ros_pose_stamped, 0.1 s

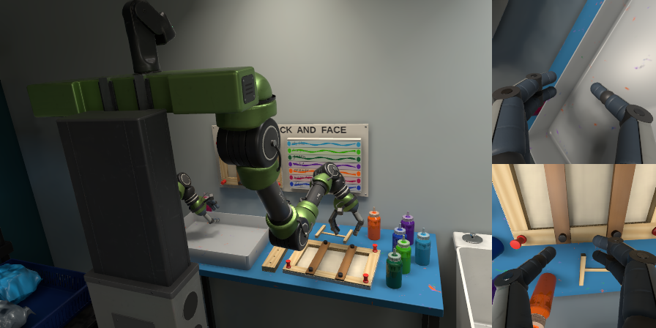R 594 -362 92, 0 1 -100, 3 100 1, 50, tips 0 -34 146, 12 33 147, -12 33 147. L 641 222 87, 72 -26 -64, -68 -44 -59, 46, tips 0 32 145, 12 -31 147, -12 -31 147. Base. Camera -713 -571 805, 87 40 -30, 38 -92 -10
right_pose: {position: {x: 0.5936, y: -0.3621, z: 0.0916}, orientation: {x: -0.015, y: -1.000, z: -0.005, w: 0.001}}
right_gripper: {position: 0.0498}
right_thumb: {thumb_x: 0.0000, thumb_y: -0.0338, thumb_z: 0.1460}
right_index: {index_x: 0.0115, index_y: 0.0332, index_z: 0.1468}
right_middle: {middle_x: -0.0115, middle_y: 0.0330, middle_z: 0.1469}
left_pose: {position: {x: 0.6413, y: 0.2218, z: 0.0868}, orientation: {x: -0.743, y: 0.520, z: -0.408, w: 0.108}}
left_gripper: {position: 0.0460}
left_thumb: {thumb_x: 0.0000, thumb_y: 0.0317, thumb_z: 0.1455}
left_index: {index_x: 0.0115, index_y: -0.0314, index_z: 0.1466}
left_middle: {middle_x: -0.0115, middle_y: -0.0314, middle_z: 0.1466}
base: {forward: 0.0000, left: 0.0000, turn_left: 0.000}

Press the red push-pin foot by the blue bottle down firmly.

right_pose: {position: {x: 0.5948, y: -0.4227, z: 0.0827}, orientation: {x: -0.102, y: -0.995, z: 0.001, w: 0.001}}
right_gripper: {position: 0.0499}
right_thumb: {thumb_x: 0.0000, thumb_y: -0.0339, thumb_z: 0.1460}
right_index: {index_x: 0.0115, index_y: 0.0339, index_z: 0.1468}
right_middle: {middle_x: -0.0115, middle_y: 0.0335, middle_z: 0.1468}
left_pose: {position: {x: 0.6410, y: 0.2218, z: 0.0865}, orientation: {x: -0.743, y: 0.520, z: -0.408, w: 0.108}}
left_gripper: {position: 0.0462}
left_thumb: {thumb_x: 0.0000, thumb_y: 0.0317, thumb_z: 0.1453}
left_index: {index_x: 0.0115, index_y: -0.0313, index_z: 0.1461}
left_middle: {middle_x: -0.0115, middle_y: -0.0313, middle_z: 0.1461}
base: {forward: 0.0000, left: 0.0001, turn_left: 0.000}
